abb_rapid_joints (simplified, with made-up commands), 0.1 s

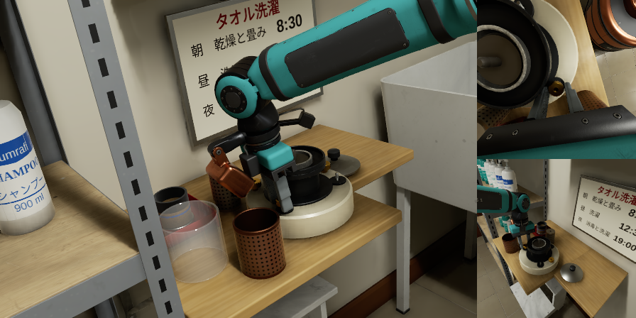R joints -16 6 104 -7 74 -58, 671 142 73, -3 -13 -99, -97 24 0, 31. Camera 59 667 518, 74 -54 -40, -64 -75 -16
MoveAbsJ [-15.5,6.1,104.2,-7.1,73.5,-58.3], v10, fine, tool0;
g_MoveTo 31.2;

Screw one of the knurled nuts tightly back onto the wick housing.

MoveAbsJ [-16.0,4.4,106.4,-8.5,69.1,-89.5], v100, fine, tool0;
g_MoveTo 38.3;
